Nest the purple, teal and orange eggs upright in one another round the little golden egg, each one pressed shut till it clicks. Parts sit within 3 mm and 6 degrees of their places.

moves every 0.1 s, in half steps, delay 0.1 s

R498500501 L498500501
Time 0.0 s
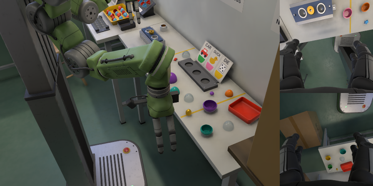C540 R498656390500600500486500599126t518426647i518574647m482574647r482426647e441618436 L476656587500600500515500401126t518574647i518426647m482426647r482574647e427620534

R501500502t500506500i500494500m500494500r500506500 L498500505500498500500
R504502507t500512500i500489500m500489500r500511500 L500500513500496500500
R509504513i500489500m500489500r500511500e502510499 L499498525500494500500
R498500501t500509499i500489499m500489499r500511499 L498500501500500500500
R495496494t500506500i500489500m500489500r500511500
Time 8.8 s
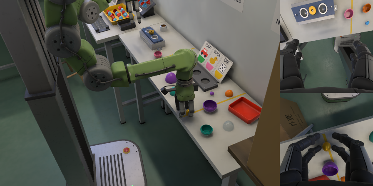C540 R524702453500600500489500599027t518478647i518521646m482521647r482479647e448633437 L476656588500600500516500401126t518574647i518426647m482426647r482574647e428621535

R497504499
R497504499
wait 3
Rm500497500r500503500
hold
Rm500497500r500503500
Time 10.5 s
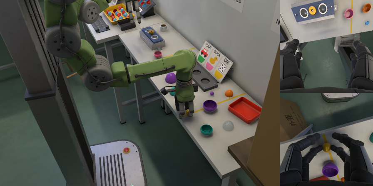C540 R524702453500600500489500599027t518478647i518521646m482518648r482482648e448633437 L476656588500600500516500401126t518574647i518426647m482426647r482574647e428621535

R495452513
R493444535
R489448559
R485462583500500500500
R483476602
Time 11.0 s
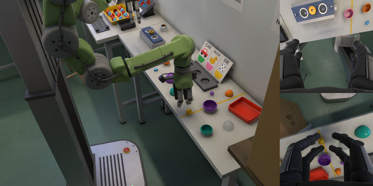C540 R522690460500600500489500599027t518478647i518521646m482514646r482486646e449632438 L476656588500600500516500401126t518574647i518426647m482426647r482574647e428621535

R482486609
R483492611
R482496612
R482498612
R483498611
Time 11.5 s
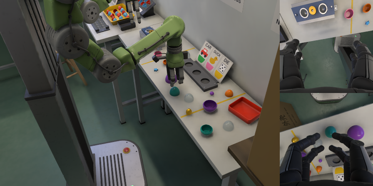C540 R518686488500600499489501599027t518478647i518521646m482514646r482486646e454631445 L476656588500600500516500401126t518574647i518426647m482426647r482574647e428621535

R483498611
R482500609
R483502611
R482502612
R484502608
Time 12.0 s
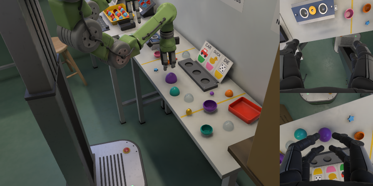C540 R513686518500600499489501599027t518478647i518521647m482514646r482486646e462627460 L476656588500600500516500401126t518574647i518426647m482426647r482574647e428621535

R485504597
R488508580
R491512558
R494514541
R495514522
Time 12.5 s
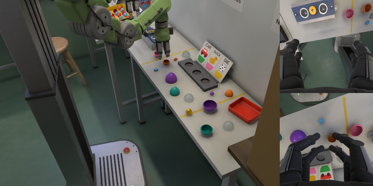C540 R509688542500600499489501599027t518478647i518521647m482514646r482486646e467620477 L476656589500600500516500401126t518574647i518426647m482426647r482574647e428621535

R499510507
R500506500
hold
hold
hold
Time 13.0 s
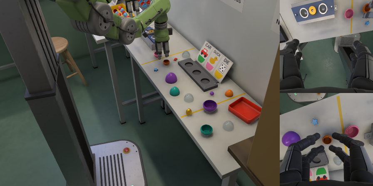C540 R509691545500600500489500599027t518478647i518521647m482514646r482486646e468618480 L476656588500600500516500401126t518574647i518426647m482426647r482574647e427621535

hold
hold
R498498496
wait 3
R500490496m500508500r500492500
R501484488
R502480472
R503482456r500496500
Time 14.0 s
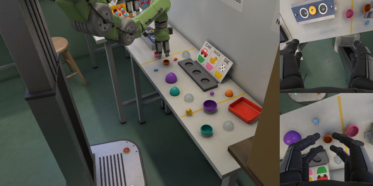C540 R509689544500600500489500599027t518478647i518521647m482518646r482482646e468619479 L476656588500600500516500401126t518574647i518426647m482426647r482574647e428621535

R507484437
R508490418m500501500
R511494405
R512498398
R512498394
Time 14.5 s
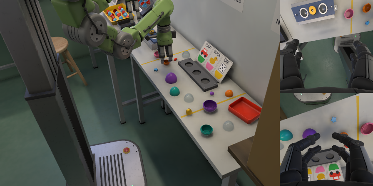C540 R512686527500600501489500599027t518478647i518521647m482522647r482478646e464626465 L476656588500600500516500401126t518574647i518426647m482426647r482574647e428621535

R512500394
R512500394
R514500393
R514500393
R513502395
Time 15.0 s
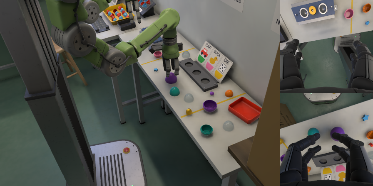C540 R516686499500600501489499599027t518478647i518521647m482522647r482478646e457630449 L476656588500600500516500401126t518574647i518426647m482426647r482574647e428621535

R513502395
R512502394
R512504394
R514506397
R511510410
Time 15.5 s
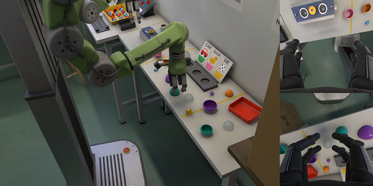C540 R520686471500600501489499599027t518478647i518521647m482522647r482478646e450632440 L476656588500600500516500401126t518574647i518426647m482426647r482574647e428621535

R509514424
R506518444
R504520462
R503516479
R500512491
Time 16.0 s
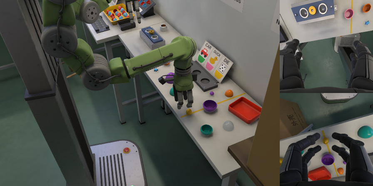C540 R523691453500600500489499599027t518478647i518521647m482522647r482478646e447632437 L476656588500600500516500401126t518574647i518426647m482426647r482574647e428621535

hold
R497502499
hold
hold
R504514503
R509530505
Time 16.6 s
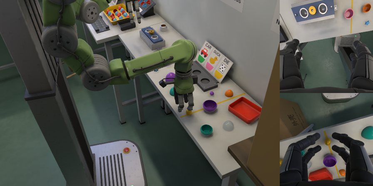C540 R523692452500600500489500599027t518478647i518521647m482522647r482478646e447633437 L476656588500600500516500401126t518574647i518426647m482426647r482574647e428621535

R507538505
R504534504
R501528502
R499518498
R497512499
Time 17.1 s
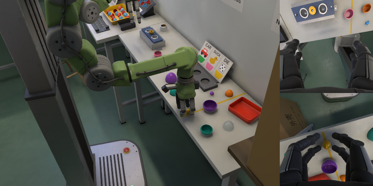C540 R525701454500600500489500599027t518478647i518521647m482522647r482478646e449634438 L476656588500600500516500401126t518574647i518426647m482426647r482574647e428621535

R497506499
hold
hold
hold
Rm500498501r500502501
hold
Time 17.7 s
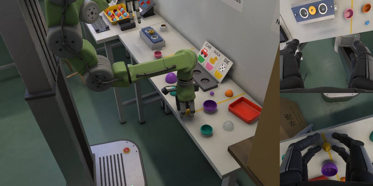C540 R525703453500600500489500599027t518478647i518521647m482522647r482478647e449634437 L476656588500600500516500401126t518574647i518426647m482426647r482574647e428621535

Rm500497501r500503501
Rm500496500r500504500
Rm500495499r500504499
Rm500495499r500505499
Rm500494499r500505499
hold
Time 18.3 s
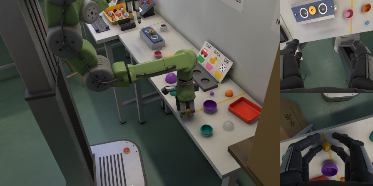C540 R525703453500600500489500599027t518478647i518521647m482518647r482481647e449634437 L476656588500600500516500401126t518574647i518426647m482426647r482574647e428621535

hold
Rm500495498
Rr500505498
R498500501
hold
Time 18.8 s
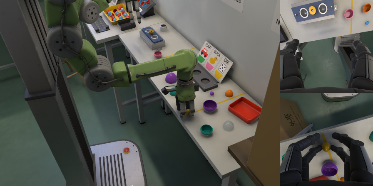C540 R525703453500600500489500599027t518478647i518521647m482518647r482481648e449634437 L476656588500600500516500401126t518574647i518426647m482426647r482574647e428621535

hold
hold
R497494499
R497488499
R497482499
R499482498
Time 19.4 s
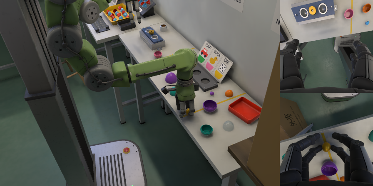C540 R525702454500600500489500599027t518478647i518521647m482518647r482481647e449634437 L476656588500600500516500401126t518574647i518426647m482426647r482574647e428621535

R497488499
hold
hold
hold
R500490500
R498480501
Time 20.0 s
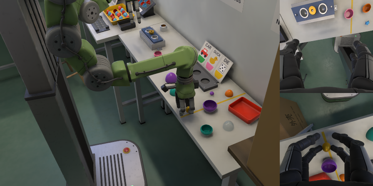C540 R524699454500600500489500599027t518478647i518521647m482518647r482481647e449633437 L476656588500600500516500401126t518574647i518426647m482426647r482574647e428621535

R497466508
R495456518
R492456542
R487462569
R485472592
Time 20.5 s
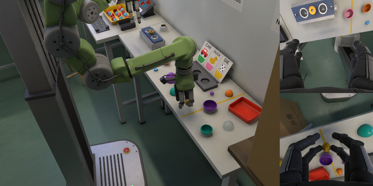C540 R524691458500600500489500599027t518478647i518521647m482518647r482481647e449632438 L476656588500600500516500401126t518574647i518426647m482426647r482574647e428621535

R482484603
R482492607
R482496609
R482498607
R482498607
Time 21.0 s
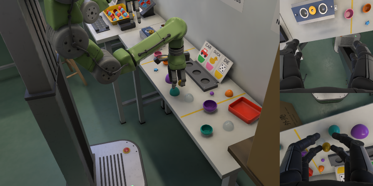C540 R519687485500600499489501599027t518478647i518521647m482518647r482481647e454631444 L476656588500600500516500401126t518574647i518426647m482426647r482574647e428621535

R482498607
R482498607
R482500607
R482500609
R482502609
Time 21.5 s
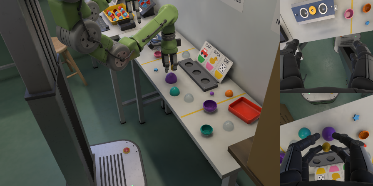C540 R514686514500600499489501599027t518478647i518521647m482518647r482481647e462628458 L476656588500600500516500401126t518574647i518426647m482426647r482574647e428621535

R482502605
R483504593
R487508578
R491512558
R493514539
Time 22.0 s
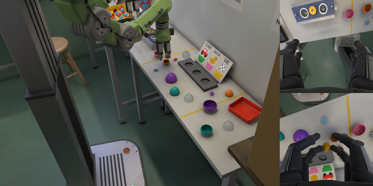C540 R510688540500600499489501599027t518478647i518521647m482518647r482481647e467621476 L476656589500600500516500401126t518574647i518426647m482426647r482574647e428621535

R496514520
R499510507
R498506501
hold
hold
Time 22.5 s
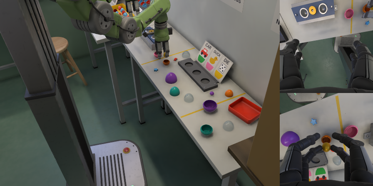C540 R509691546500600500489500599027t518478647i518521647m482518647r482481647e469618481 L476656588500600500516500401126t518574647i518426647m482426647r482574647e427621535

hold
hold
hold
R500498496
hold
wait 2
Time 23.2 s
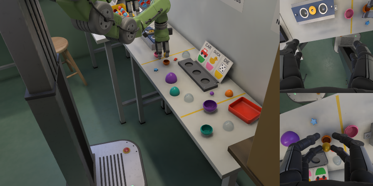C540 R509691546500600500489500599027t518478647i518521647m482518647r482481647e469618480 L476656588500600500516500401126t518574647i518426647m482426647r482574647e428621535

R499510498
R499524498
R499530498
R499528498
R499520498
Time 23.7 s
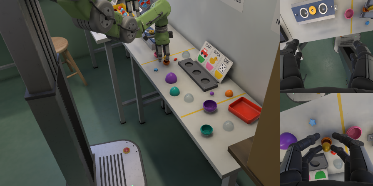C540 R509696546500600500489500599027t518478647i518521647m482518647r482481647e469618481 L476656588500600500516500401126t518574647i518426647m482426647r482574647e428621535

R498516496502498499500
R499508498
R498506496
hold
hold
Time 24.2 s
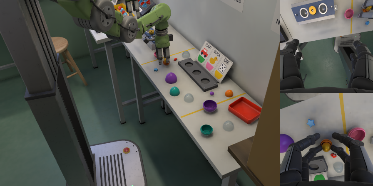C540 R509700546500600500488500599027t518478647i518521647m482518647r482481647e470618482 L476656588500600500516500401126t518574647i518426647m482426647r482574647e428621535

hold
Rm500503500r500497500
hold
Rm500503500r500497500
hold
R497498499
Rr500500499
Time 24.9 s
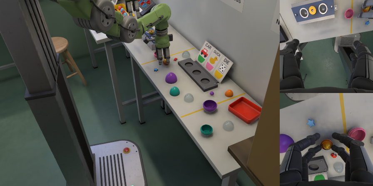C540 R509700546500600500488500599027t518478647i518521647m482521647r482478647e470618482 L476656588500600500516500401126t518574647i518426647m482426647r482574647e428621535

hold
Rm500500499
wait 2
R498490496t500495500i500505500m500506500r500494500
R500480496i500506500m500507500
R507472488t500495500
R517468476
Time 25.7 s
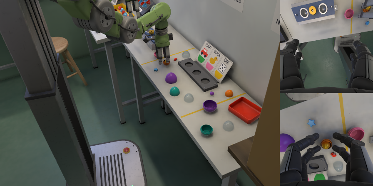C540 R509698546500600501489500599034t518475647i518525647m482524647r482475646e469618481 L476656588500600500516500401126t518574647i518426647m482426647r482574647e428621535

R533476459
R548488443
R560496428
R567498423
R568500420
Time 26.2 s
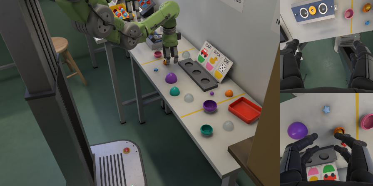C540 R520693534500600501488499599039t518472647i518527647m482528646r482473646e472621474 L476656588500600500516500401126t518574647i518426647m482426647r482574647e428621535

R568498420
R566498421
R566500421
R568500420
R568500420
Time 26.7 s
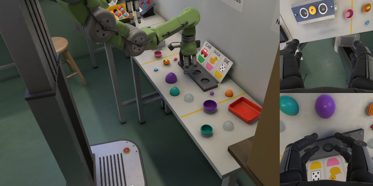C540 R538693514500600501488499599039t518472647i518527647m482528646r482473646e478622465 L476656588500600500516500401126t518574647i518426647m482426647r482574647e428621535

R568498422
R568500420
R568498420
R566500421
R558500431
